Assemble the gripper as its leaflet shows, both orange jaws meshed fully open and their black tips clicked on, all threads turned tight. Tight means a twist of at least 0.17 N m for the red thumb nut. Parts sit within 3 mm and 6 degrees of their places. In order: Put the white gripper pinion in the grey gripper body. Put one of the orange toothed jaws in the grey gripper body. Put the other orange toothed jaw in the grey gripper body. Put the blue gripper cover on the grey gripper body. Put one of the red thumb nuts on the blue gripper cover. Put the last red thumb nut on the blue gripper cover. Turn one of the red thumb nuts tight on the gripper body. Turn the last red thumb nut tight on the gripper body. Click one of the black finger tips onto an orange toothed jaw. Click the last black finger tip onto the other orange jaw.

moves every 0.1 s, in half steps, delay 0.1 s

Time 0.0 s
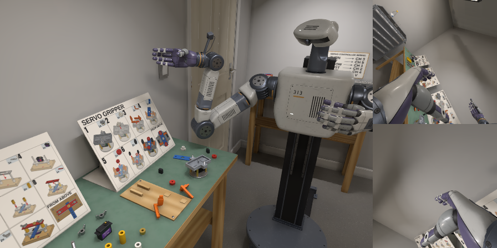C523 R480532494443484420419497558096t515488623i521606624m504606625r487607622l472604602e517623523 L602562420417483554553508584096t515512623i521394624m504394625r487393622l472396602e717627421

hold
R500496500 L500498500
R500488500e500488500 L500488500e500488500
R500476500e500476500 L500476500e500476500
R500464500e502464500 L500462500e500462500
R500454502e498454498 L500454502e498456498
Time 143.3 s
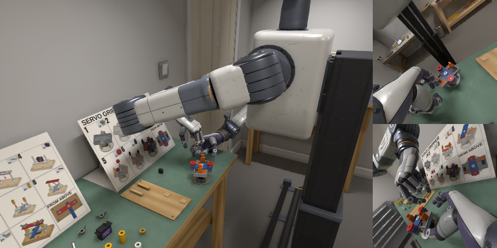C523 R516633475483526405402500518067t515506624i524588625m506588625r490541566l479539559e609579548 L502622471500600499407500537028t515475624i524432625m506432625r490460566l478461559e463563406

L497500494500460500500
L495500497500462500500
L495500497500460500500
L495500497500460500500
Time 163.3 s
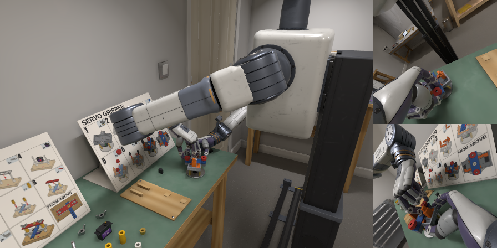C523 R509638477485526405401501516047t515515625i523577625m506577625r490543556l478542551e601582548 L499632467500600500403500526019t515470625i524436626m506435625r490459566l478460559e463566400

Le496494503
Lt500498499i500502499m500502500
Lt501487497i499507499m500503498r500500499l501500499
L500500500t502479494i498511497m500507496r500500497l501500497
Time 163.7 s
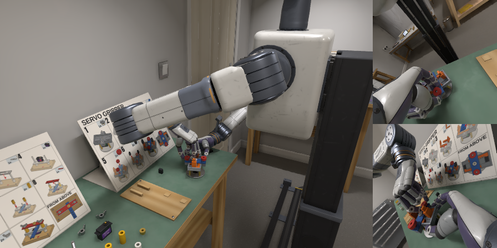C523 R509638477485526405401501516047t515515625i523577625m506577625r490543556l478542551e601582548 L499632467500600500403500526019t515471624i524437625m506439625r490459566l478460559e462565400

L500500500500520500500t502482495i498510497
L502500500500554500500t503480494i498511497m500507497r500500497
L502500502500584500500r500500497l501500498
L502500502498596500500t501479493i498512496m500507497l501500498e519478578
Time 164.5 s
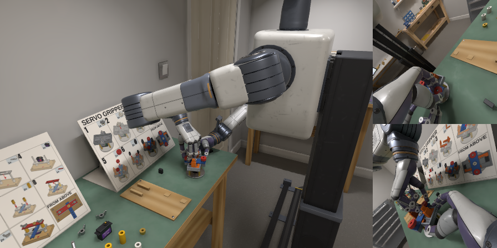C523 R509638477485526405401501516047t516514625i523577625m506577625r490543556l478542551e601582548 L499632467500600500440500580013t523468624i524438626m506443624r490460559l479460554e466562416

L500500498500508500500t490474489r500499498
Rt498511499i500495500 L500500500500508500500
L500500500500508500500t488475489m500506497r499499499l500499499
L500500498500508500500
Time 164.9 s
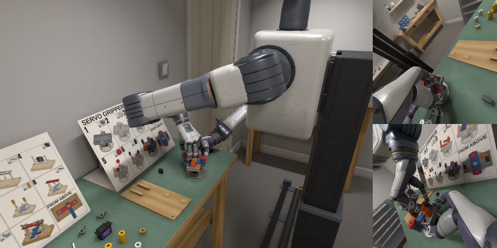C523 R509638476485526405401501516048t516514625i524577625m506577625r490543556l478542551e601582548 L499632467500600500445500583013t523467624i523438626m506442624r490459557l479459552e467562417

Ri500496499m499496498 L500500498500510500500t487475490i499515495r500499499l500499499
Rt500510498i500497499m499497499 L502500500500510500500
Rm500498499 Lt489474489m500509496r500499499
Rt500513498l501499501 L504500501500504500500i498509496m500512495
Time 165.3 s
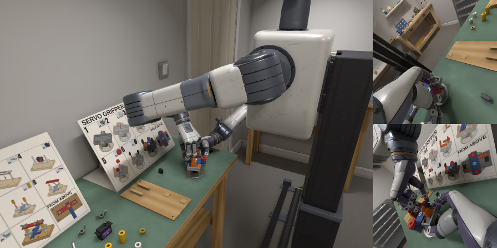C523 R509638477485526405401501516048t515513625i524576625m506576625r490543556l478542551e601582548 L499632467500600500450500586013t518467624i524442625m505438625r490458556l478458551e467561417

Rt500518497i500495499m500496499 Lt491476490i498507497
Rt501520497i499494499m500495499
hold
Rt501518498l500501500 Lt495483493i499505498m500509496
Rt500517498i500495500 L504500501500498500500t497494498i500502499m500503499
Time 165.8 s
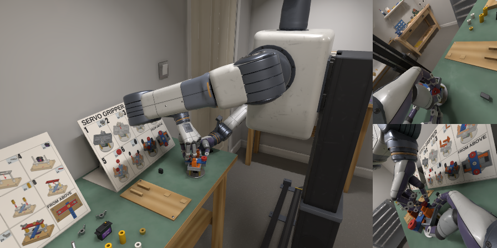C523 R509638477485526405401501516047t515514624i524576625m506576624r490543556l479541551e601582548 L499632467500600500451500587012t517467624i524442624m505438625r490457556l478458551e467561418

L504500501500494500500t500501500i500499500m500499500
Rt500516498m500496499 L504500501500492500500t499503500i500497500m500497500
Rt501515498 L504498501502490500500t499505500i500495500m500495500
Rt501514498i499495499m500496499 L504492501502480500500t497506500i500492500m501494500r500502504l500502504
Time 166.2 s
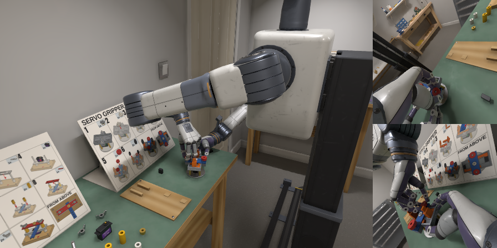C523 R509638477485526405401501516047t515514624i524576625m506576625r490543556l478542551e601582548 L499632467500600499448500585018t518470624i525439625m505436625r490457556l478458551e467562417

Rt501513498 L504486501500466500500t497505500i499492500m501497500r500501504l500501503
L502490500500450500500t498502500i499496501r500502507l501502506
Rt501514498 L502496500500438500500t499500500l501500503e485506456
Rt501516498i499493499m500494499 L498500500500432500500r500500504l500500503
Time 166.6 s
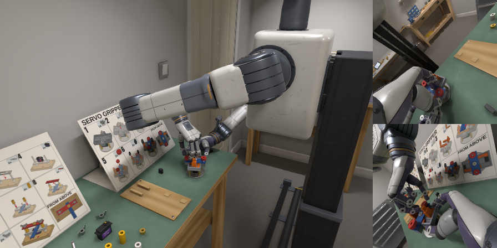C523 R509638477485526405401501516047t515515624i524577625m506577625r490543556l478542551e601582548 L500630467499600500428500569029t515475624i524431625m506432625r490459562l478460556e465562413

Ri499492499m500493499 L500500500500436498500t500499500r500500502l500500502
Rt501516498 L500500500502458498500r500500502
hold
Rt501515498 Lr500500501l500500501
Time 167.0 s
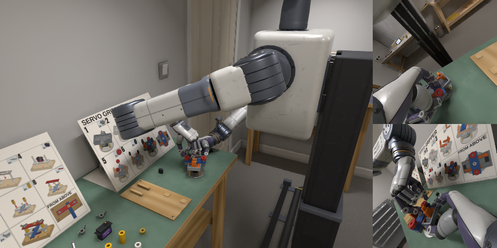C523 R509638477485526405401501516047t515515624i524577625m505577625r490543556l478542551e601582548 L500630467500600500408500539028t515474624i524432626m506432625r490460565l478460558e463564404

Lr500500501
Rt501514498i500493499m501494498
Rt500513498 L498504498500492500500l501501501
L497512496500476500500
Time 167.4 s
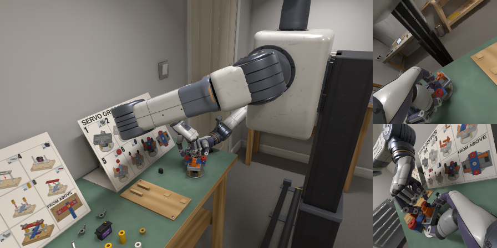C523 R509638477485526405401501516047t515515624i524577625m506577625r490543556l478542551e601582548 L500630467500600500408500539028t515474624i524432626m506432625r490460566l478460559e463564404

L495514497500472500500t500490500i500506500m500510500
L498508498500482500500
Rt501514498m500494499 Lt500495500i500506500m500505500
Li500502499
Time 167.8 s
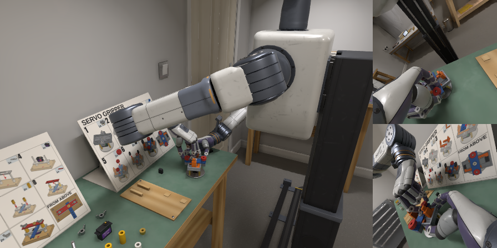C523 R509638477485526405401501516047t515515624i524577625m506577625r490543556l478542551e601582548 L499632467500600500403500525018t515470625i524436626m506438626r490460566l479461560e462566400

Lt501488496i499505498m500506497r500500499l500500498
Lt502477492i498510497m500511495r500500497l500500497
Ll501500497
Lt502480493r500500497l501499497
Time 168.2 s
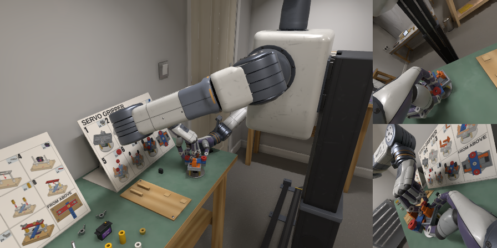C523 R509638477485526405401501516047t515515624i524577625m506577625r490543556l478542551e601582548 L499632467500600500403500526015t515468624i524438625m506439625r490460564l479461558e463566400

L502500500500520500500r500500497
L502500500500556500500r500500497l500500498e509486551
L500500502500584500500m499509496r500500497l500500498
L500500502498596500500t501477492i498511496m499510496r500500497l500500498
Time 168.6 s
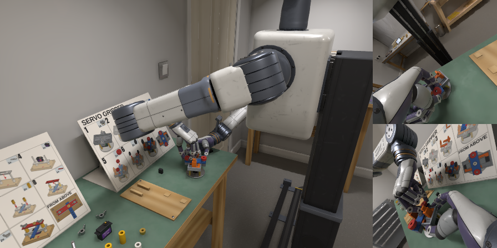C523 R509638476485526405401501516047t515515624i524577625m506577625r490543556l478542551e601582548 L499632467500600500412500547015t518468624i524438626m506440625r490460561l479461555e463565404

L500500500498580500500t498475490i498513495m500510495l500499498
L500500498498548502500t495473489i498514495r500499498l500499498
L499500496500520502500t492474489
L497500496500510500500t490474489i498515495r500499498l500499499
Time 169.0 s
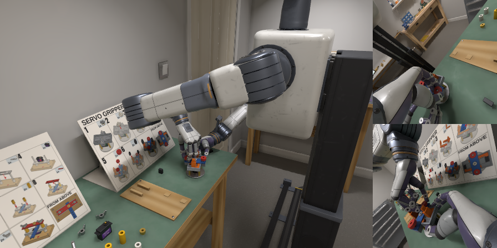C523 R509638476485526404401501516047t516515624i524577625m506577625r490543556l478542551e600582548 L499632467500600500441500581012t524467624i523437625m505443624r490459558l479460552e467563415

L498500498500508500500t489474489m500507497r499499499l500499499
L498500498500508500500
L500500498500508500500t487475489r500499499
L500500498500508500500e499490506
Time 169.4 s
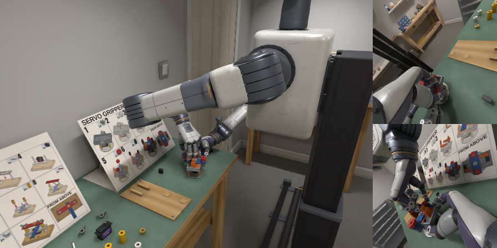C523 R509638476485526405401501516047t516515624i524577625m506577625r490543556l478542551e601582548 L499632467500600500445500584012t524466624i523437626m505443624r490458557l478458551e467563416

L500500498500510500500t485476490i499514495m501505497r500498499
L500500498500510502500
Lt485477490m501505498
L500500498500504500500
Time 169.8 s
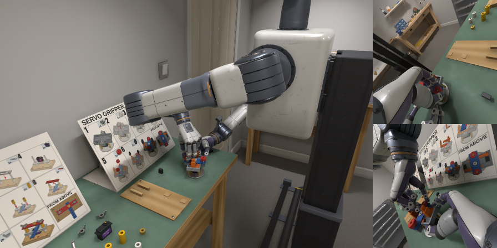C523 R509638476485526405401501516047t516515624i524577625m506577625r490543556l478542551e601582548 L499632467500600500450500587012t523467624i524437626m505443624r490457556l478458551e467561418

Lt485478490i498513495m501504498
Lt485478491i498512496
Rt499514499m500495499 Lt485479491
Lt494484494i498509497m501503498
L499500496498498500500t496494498i500503499m500501499
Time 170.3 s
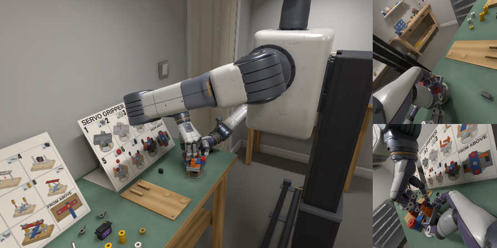C523 R509638476485526405401501516047t516515624i524577625m506576625r490543556l478542551e601582548 L499632467500600500451500587013t523467624i524437625m505443624r490457556l478458551e467561418

Rt498513498i499494500m500496499 L499500496498494500500t500501500i500499500m500499500
Rt498511498i499495500 L498498498500492500500t499503500i500497500m500497500
Rt499510498m500496499 L498496498500490500500t499504500i500495500m500495500
Rt500509499 L500492498500480500500t495505500i500496500m500492500r500502503l500500503
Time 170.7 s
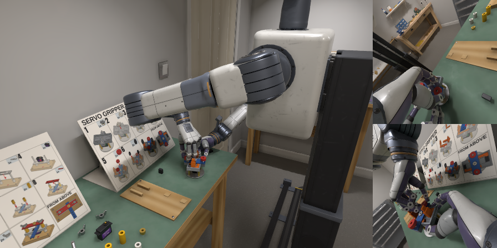C523 R509638477485526405401501516047t515515625i524578626m506578625r490543556l478542551e601582548 L499632467500600500448500586017t524470624i524436625m505440625r490457556l478458551e467561417

Rt500510499i499494499m500495499 L499488496500466500500t493504500m501492501r500501503l500501503
Rt500512499i499493499m500494499 L498490498500450500500t494502500m501495501r500502506l501502506
Rt500513498 L498494498500438500500t496500500m501499501r500501503
L500500500500434500500t498500500l500500503e485510448
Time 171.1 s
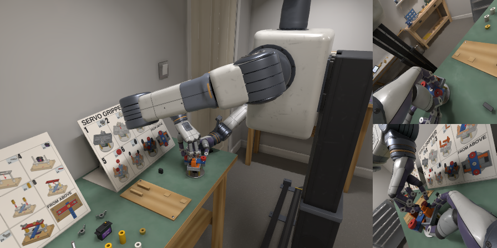C523 R509638477485526405401501516047t515515624i524577625m506577625r490543556l478542551e601582548 L499630467500600500432500573028t517474624i524432625m506432625r490458560l478460555e465562413

L500500500502436500500r500500502l500500502
L500500500500458500500
L500498500500482500500r500500502
Lr500500502l500500501
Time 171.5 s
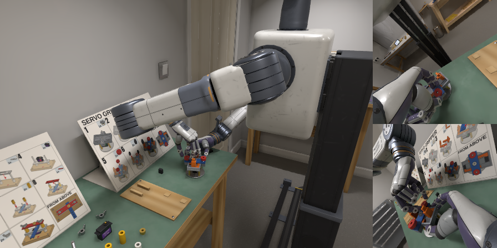C523 R509638477485526405401501516047t515515624i524577625m506577625r490543556l478542551e601582548 L499630467500600500408500540028t516474624i524432625m506432626r490459563l478460558e463564404

L500500500r500500502
hold
L500506500500492500500r500501501
L500514502500476500500r500501501
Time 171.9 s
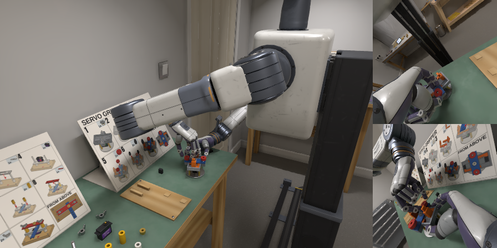C523 R509638477485526405401501516047t515515624i524577625m506577625r490543556l478542551e601582548 L499630467500600500408500539028t516474624i524432625m506432626r490459565l478460559e463564403

L503514504500472500500t500491500i499505500m500506500
L502508502
Lt500496500i500505500m500506500
Lt499503500i500505500m500505500
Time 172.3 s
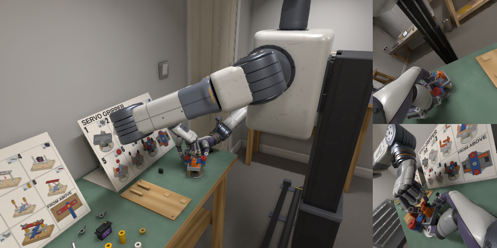C523 R509638477485526405401501516047t515515624i524577625m506577625r490543556l478542551e601582548 L499632467500600499403500526019t516470625i524435625m506437626r490460566l478460559e463566400

Lt500494498i500503499m500503498
Lt501481494i499506497m499507496r500499498l501500498
Lt503471489i498510496m499510494r500500497
Lt503470489i498512496m499512495r500500497l501500497
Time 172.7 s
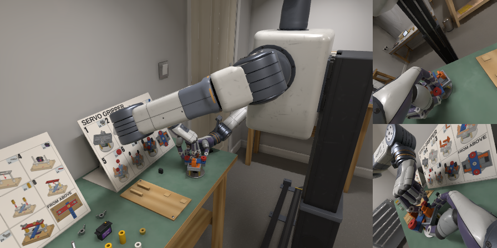C523 R509638477485526405401501516047t515515624i524577625m506577625r490543556l478542551e601582548 L499632467500600500403500526016t515470624i524438625m506439625r490460566l478460559e463566400

L500500500500518500500t504472489m500512495r500500497
Rt501512498 L500500500500554500500i498513496r500500497l500500498e508488547
L502500500500584500500t503474489r500500497l500500498
L502500502500596500500t501477491i498512496m500510496r500500497l500499498
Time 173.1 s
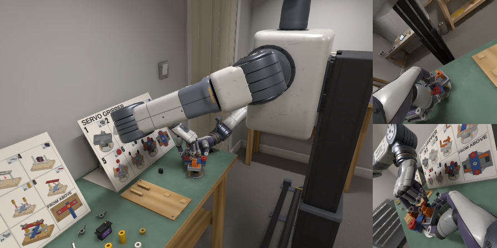C523 R509638476485526405401501516047t515515624i524577625m506577625r490543556l478542551e600582548 L499632467500600500408500540014t517467624i524437625m506439625r490460562l479460556e463565404

L500500500500580500500t497481493i498511496m500507496l500499498e516482560
Rt501513499m500494498 L498500498498546500500t494478492i497513496m500507497r500499497l500499498
L497500496498520502500t492476490i497514495l500499498
L497500496500510502500t491475489i498515495m500506497l500499498
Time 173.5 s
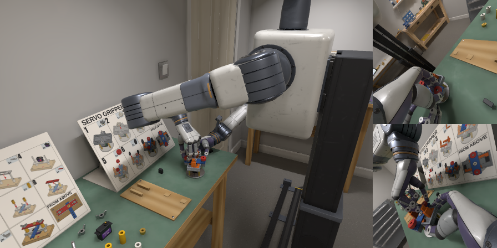C523 R509638476485526404401501516047t516515624i524577625m506577625r490543556l478542551e600582548 L499632467501600500440500580012t524466624i524437625m506443624r490460558l479459553e466562416

L500500498500508500500r499499499
Rt499513498m500496499 L500500498500508500500t489475489
L500500498500508500500
Rt498512498i499494499 L500500498500508500500t488475489r500498499
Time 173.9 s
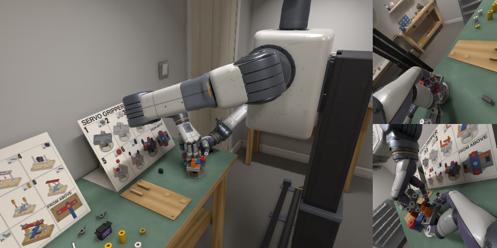C523 R509638476485526405401501516047t516515625i524577625m506577625r490543556l478542551e601582548 L499632467500600500445500584011t524466624i524436625m505443624r490459557l478458551e467562417

L498500498500508500500
L498500498500508500500t486475489
L500500498500508500500
hold
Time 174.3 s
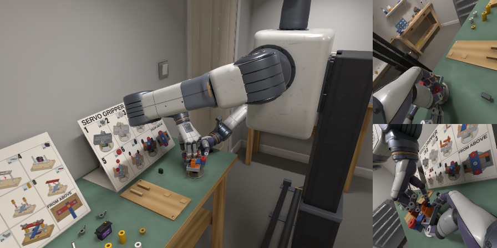C523 R509638476485526405401501516047t516515625i524577625m506577625r490543556l478542551e601582548 L499632467500600500449500586011t523466624i524436625m505443624r490457556l478458551e467561418

Lt484475489
hold
hold
Rt499514498 Lt494487496i499508498m501503499
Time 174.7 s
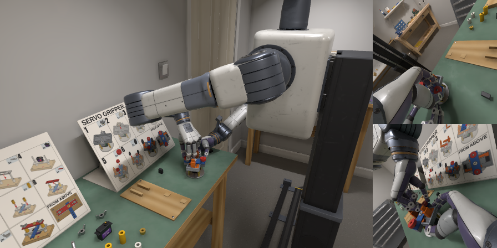C523 R509638476485525405401501516047t516514625i524577625m506577625r490543556l478542551e601582548 L499632467500600500451500587012t522466624i524436625m505443624r490457556l478458551e467561418

Lt501500500i499500500m500501500
Lt501502500i500498500m500498500
Rt499513498i500493499m501495499 Lt500503500i500496500m500495500
Lt496507500i500493500m500489501r500501502l500501501
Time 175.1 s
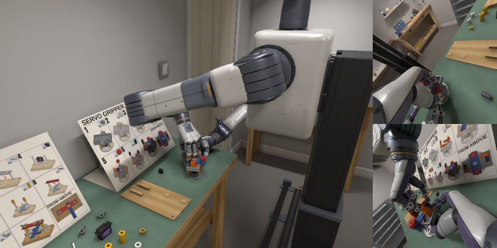C523 R509638476485526405401501516047t515516624i524578625m506578625r490543556l478542551e601582548 L499632467500600500451500587015t524469624i524435626m505443624r490457556l478458551e467561418

Lt493507500i500495500m501488501r500503503l500500503
L500500500t493505500i500499500m501492501r500501505l500501503
Lt495502500m501497500r500501503l501502506
Lr500500502
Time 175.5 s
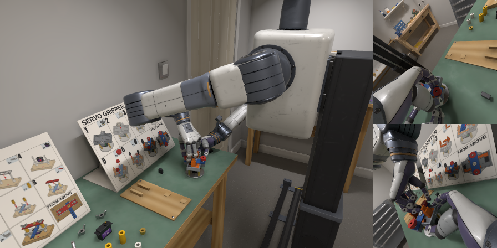C523 R509638477485526405401501516047t515515624i524578625m506578625r490543556l478542551e601582548 L499632467500600500451500587031t518476624i524430626m505430625r490459559l478459554e467561418

Lr500501505l500500503
Ll500500502
Lr500500504
L500494500t499499500
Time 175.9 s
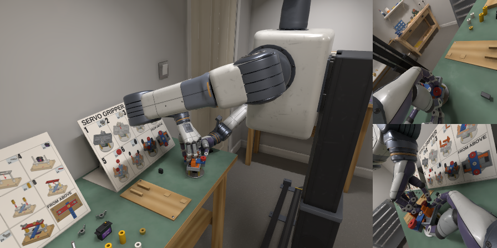C523 R509638477485526405401501516047t515515624i524578625m506578625r490543556l478542551e601582548 L499632467500600500451500587031t516476624i524431626m506430625r490460564l478460558e467561418

L500482500r500500501
L500472500
L500468500
L500474500
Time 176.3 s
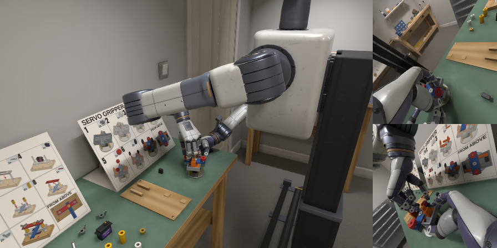C523 R509638477485526405401501516047t515515624i524578625m506578625r490543556l478542551e601582548 L499629467500600500451500587030t515475624i524431626m506430625r490460566l478461559e466560417

hold
Rt501512498i499493499
L500500500
hold
Rt501514498i499492499m500493498 L500500500500498500500i500501500m500499501
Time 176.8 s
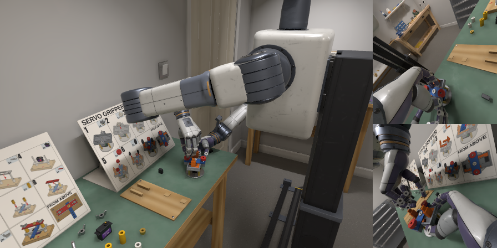C523 R509638477485526405401501516047t515515624i524578625m506578625r490543556l478542551e601582548 L499626467500600500451500587030t515475624i524431626m506430625r490460566l478461559e466559417

Rt501515498 L502500500500484500500t500495499i499503499m500501500r500500499
L502498500500468500500t500499500i500501500m500502500r499500500
L504498499500460500500t500495499i500503499r500500499e490502477
L504498499500458500500t500501500i500499500m501500500r500500501
